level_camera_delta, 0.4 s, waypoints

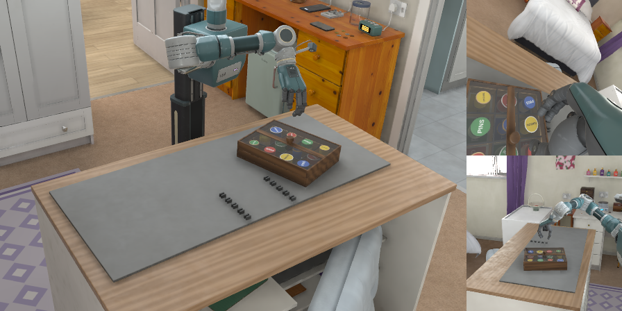R 224 770 1566, -2 100 -1, 35 -1 -94, 35, tips 15 22 124, 24 71 125, 6 72 126, -10 41 64, -22 39 59. Base. Camera 1913, 2 52 85, 100 -4 0

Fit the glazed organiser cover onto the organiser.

R500496500500500500499t500500500i501500500m500500500r500499502l501500499 B500500500
